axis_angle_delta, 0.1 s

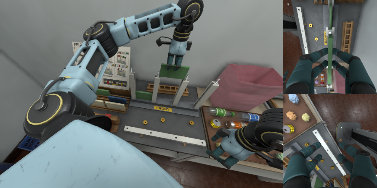R 346 -125 238, 0 0 -100, -100 0 0, 42, tips 18 -29 131, 19 29 131, -19 29 131, -19 -29 131. L 517 198 354, -1 -1 -100, 86 50 -1, 5, tips 18 11 130, 19 -10 130, -19 -11 130, -19 11 130. Base. Head 41 52. Camera 111 49 663, 46 40 -79, 65 -76 0

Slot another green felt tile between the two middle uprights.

right position: 0.0 0.0 0.0; thumb: 0.0 0.0 0.0; index: 0.0 0.0 0.0; middle: 0.0 0.0 0.0; ring: 0.0 -0.1 0.0
left position: 0.0 -0.1 -1.0; rotation: -0.64 0.68 0.36 0.5; gripper: 0.0; thumb: 0.0 -0.7 -0.3; index: 0.0 1.1 -0.5; middle: 0.0 1.1 -0.5; ring: 0.0 -1.0 -0.4
base: 0.0 0.0 0.0
